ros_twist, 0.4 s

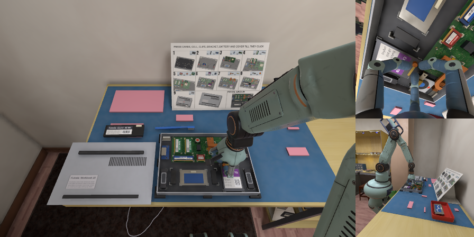R 314 36 36, 0 0 -100, 100 0 0, 20, tips 0 -18 132, 16 9 133, -15 9 133. Base. Head 0 52. Camera 49 210 648, 62 0 -79, 0 -100 0

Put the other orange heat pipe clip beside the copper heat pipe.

twist: {linear: {x: 0.001, y: -0.001, z: -0.031}, angular: {x: 0.00, y: 0.00, z: 0.00}}
gripper: {position: 0.020}
thumb: {thumb_x: 0.000, thumb_y: 0.000, thumb_z: 0.000}
index: {index_x: 0.000, index_y: 0.000, index_z: 0.000}
middle: {middle_x: 0.000, middle_y: 0.000, middle_z: 0.000}
cmd_vel: {linear: {x: 0.000, y: 0.000}, angular: {z: 0.000}}
head: {pan: 0.00, tilt: 0.00}
